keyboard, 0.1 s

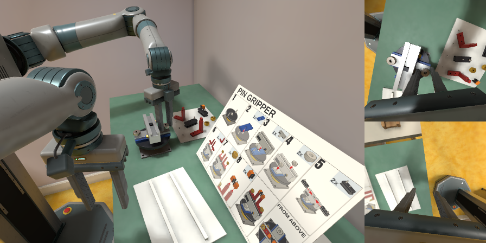R -175 371 257, 0 100 1, -100 0 -3, 64. L -80 429 634, 0 100 0, 69 0 72, 34. Base. Camera 519, -2 55 84, 100 3 0

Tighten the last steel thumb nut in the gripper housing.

L> q12
